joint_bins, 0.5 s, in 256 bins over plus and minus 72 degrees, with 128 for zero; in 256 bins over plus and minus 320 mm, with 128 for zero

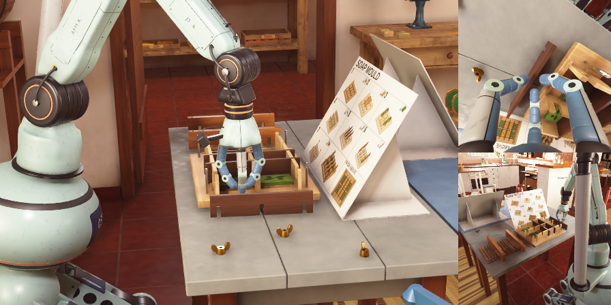R joints 31 16 111 9 44 -124, 367 -226 73, 1 0 -100, 6 100 0, 21, tips 0 -19 147, 16 9 146, -16 9 147. Torso joints 159. Base. Camera 209 -1676 622, 9 95 -31, 99 -10 -3

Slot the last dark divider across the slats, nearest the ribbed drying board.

128 131 130 129 123 127 39 128 128 128 128 128 128 128 128 128 128 128 128 128
